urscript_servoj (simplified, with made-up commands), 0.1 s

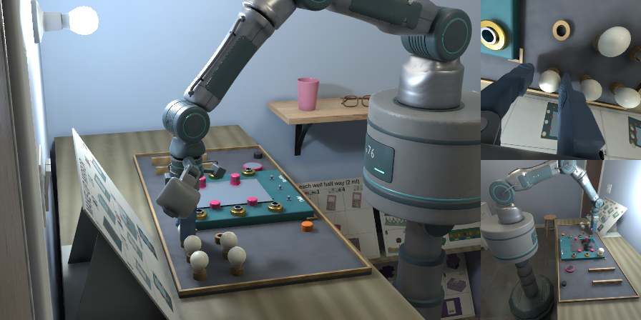R joints -13 66 73 0 41 19, 681 156 44, 0 0 -100, 9 100 0, 46. Torso joints 356. Base. Camera 948 1399 663, -28 -90 -34, -96 29 1
servoj([-0.2349, 1.1514, 1.2701, -0.0002, 0.7133, 0.3292])
rq_move(124)
set_torso([0.356])
set_base([0.000, 0.000, 0.0000])

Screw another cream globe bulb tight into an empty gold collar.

servoj([-0.2340, 1.1586, 1.2663, -0.0011, 0.7114, 0.3290])
rq_move(172)
set_base([0.000, 0.000, 0.0002])
